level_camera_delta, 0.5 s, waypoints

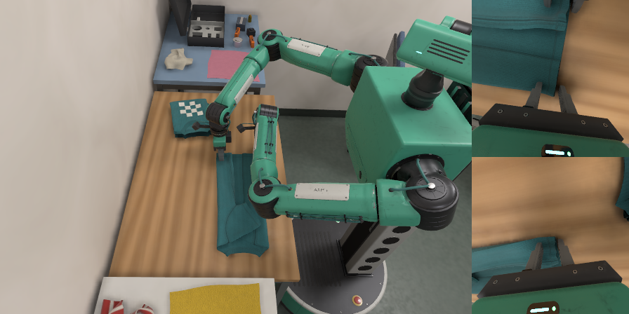R -9 984 848, 8 99 -9, -1 9 100, 31. L 137 984 856, -9 99 -9, 0 9 100, 35. Base. Camera 999, 4 76 65, 100 -5 0

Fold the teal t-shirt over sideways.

R500500495500500500483 L500501493500500500480 B500500500
